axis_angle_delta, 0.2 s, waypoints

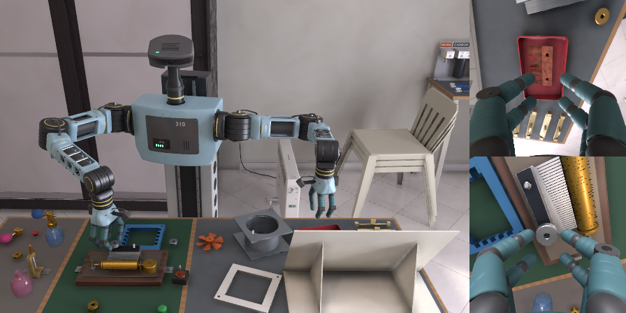R 509 -96 882, 0 0 -100, 98 -18 0, 33, tips 19 -24 131, 19 24 131, -19 25 131, -19 -25 131. L 275 551 920, 0 0 -100, -94 -35 0, 31, tips 19 23 131, 19 -24 131, -19 -23 131, -19 23 131. Base. Camera 1536 478 1733, -88 -15 -45, -17 99 0

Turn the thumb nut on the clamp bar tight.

right position: 1.1 0.2 -0.1; rotation: 0.00 0.00 1.00 36.5; index: 0.0 0.1 0.0; middle: 0.0 0.0 0.0; ring: 0.0 0.0 0.0
left position: 0.0 0.0 0.0; gripper: 3.1; thumb: 0.0 0.0 0.0; index: 0.0 0.0 0.0; middle: 0.0 0.0 0.0; ring: 0.0 -0.1 0.0
base: 0.0 0.0 0.0
